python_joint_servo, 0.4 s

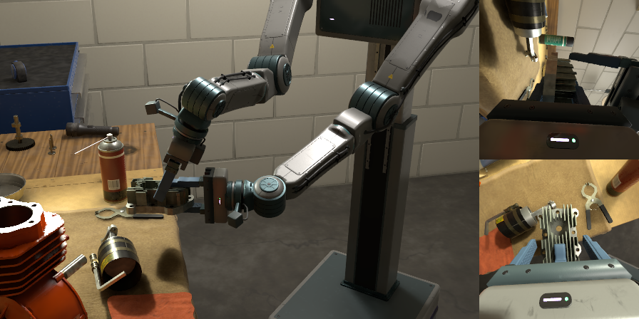R joints 52 -14 49 -33 -91 -113, 796 -153 151, 21 -37 -91, -87 -50 0, 94. L joints 43 -16 30 92 -48 -22, 790 -143 124, 49 -87 -1, 1 -1 100, 46. Torso joints 888. Camera 1632 598 709, -76 -51 -41, -56 83 -1
right.servo_j([0.902, -0.250, 0.851, -0.568, -1.595, -1.969])
right.gripper.move(0.094)
left.servo_j([0.749, -0.279, 0.515, 1.614, -0.837, -0.377])
left.gripper.move(0.046)
torso.move(0.888)

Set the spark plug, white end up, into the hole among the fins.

right.servo_j([0.816, -0.201, 1.196, -0.495, -1.756, -2.015])
left.servo_j([0.748, -0.280, 0.518, 1.619, -0.838, -0.381])
left.gripper.move(0.036)
